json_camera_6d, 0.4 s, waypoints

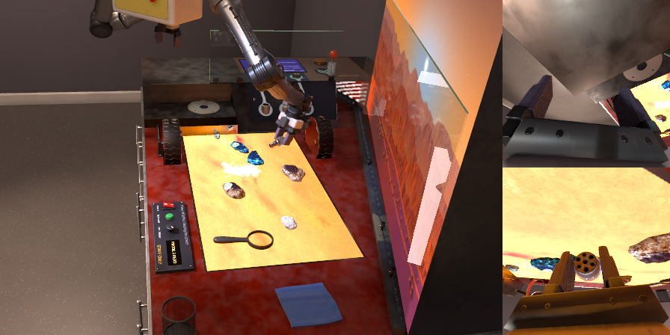R 128 -114 2053, -37 88 28, 65 47 -60, 38. L -376 -565 2270, -6 86 50, 84 31 -44, 94. Base. Camera 1757, 6 -86 -50
{"right": {"position": [0.128, -0.114, 2.053], "rotation": [0.660, 0.036, 0.750, 0.654, 0.465, -0.597], "gripper": 0.038}, "left": {"position": [-0.376, -0.565, 2.270], "rotation": [0.538, -0.398, 0.743, 0.841, 0.315, -0.440], "gripper": 0.094}, "base": [0.000, 0.000, 0.000]}

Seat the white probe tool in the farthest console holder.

{"right": {"position": [0.122, -0.195, 2.052], "rotation": [0.626, -0.356, 0.694, 0.737, 0.560, -0.378], "gripper": 0.000}, "left": {"position": [-0.376, -0.566, 2.270], "rotation": [0.538, -0.398, 0.743, 0.841, 0.315, -0.440], "gripper": 0.094}, "base": [0.000, 0.000, 0.000]}
